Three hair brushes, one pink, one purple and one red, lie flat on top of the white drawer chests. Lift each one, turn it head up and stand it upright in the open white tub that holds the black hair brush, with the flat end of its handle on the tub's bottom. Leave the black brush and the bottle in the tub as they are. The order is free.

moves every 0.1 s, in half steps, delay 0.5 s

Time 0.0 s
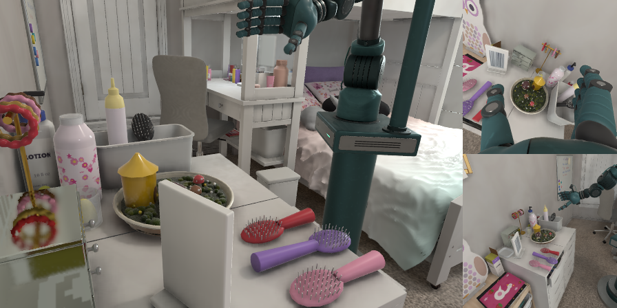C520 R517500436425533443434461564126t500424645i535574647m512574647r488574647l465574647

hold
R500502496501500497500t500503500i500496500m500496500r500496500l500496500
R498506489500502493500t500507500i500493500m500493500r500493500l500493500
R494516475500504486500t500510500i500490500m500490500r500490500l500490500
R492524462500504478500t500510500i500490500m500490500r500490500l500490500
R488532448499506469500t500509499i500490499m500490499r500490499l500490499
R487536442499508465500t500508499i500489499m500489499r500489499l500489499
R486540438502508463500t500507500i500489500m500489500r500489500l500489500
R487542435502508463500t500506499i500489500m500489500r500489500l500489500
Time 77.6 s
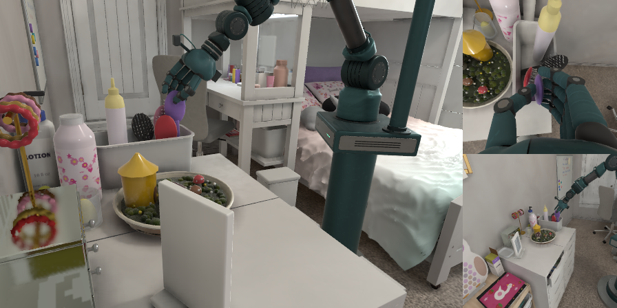C520 R460544471439578484454482587006t500486644i535505645m512510647r488510647l465507645

Rt500499500m500501500r500501500l500501500
hold
Rt500499500i500501500r500501500l500502500
Rt500499500i500502500m500501500r500501500
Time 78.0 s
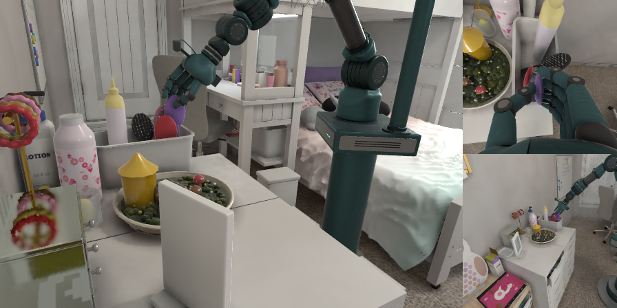C520 R460547471439578484454482587006t500486644i535505645m512510647r488510647l465507645

Rt500496500i500504500m500503500r500503500l500503500
Rt500492500i500509501m500509500r500508500l500509501
Rt500492500i500510502l500509501
Rt500495500i500509502m500505500r500505500l500508501
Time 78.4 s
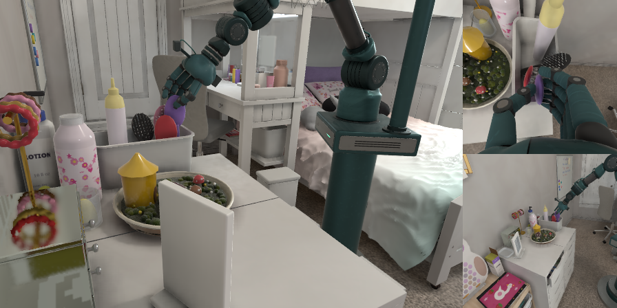C520 R460547471439578484454482587009t500485644i535506645m512512647r488512647l465508646

Rt500498500
hold
Ri500502500
hold
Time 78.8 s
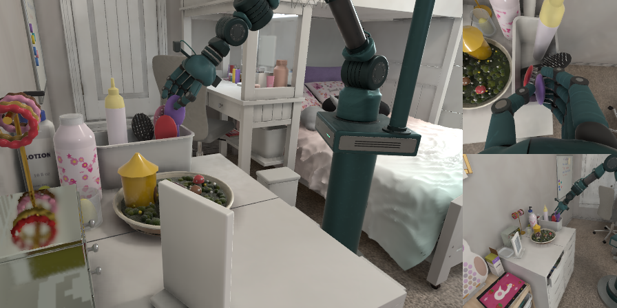C520 R460547471439578484454482587020t500480644i535513645m512518647r488518647l465515646

Rt500501500
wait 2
R501494502
R501486502
R504474502
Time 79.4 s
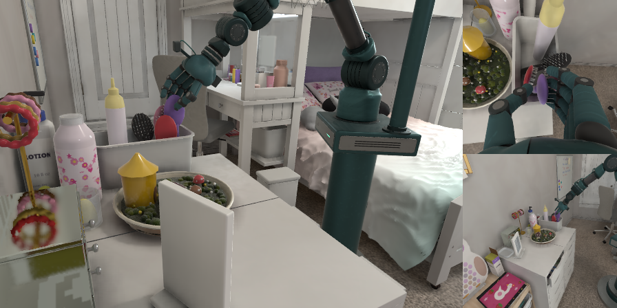C520 R460547471439578484454482587023t500478644i535519646m512519647r488519647l465519647

R508464505
R514454507
R523450509t500498500i500502500m500502500r500502500l500502500
R539446513t500495500i500505500m500505500r500505500l500506500
R553446516t500491500i500508500m500508500r500508500l500509500
R563452517t500489500i500511500m500511500r500511500l500511500
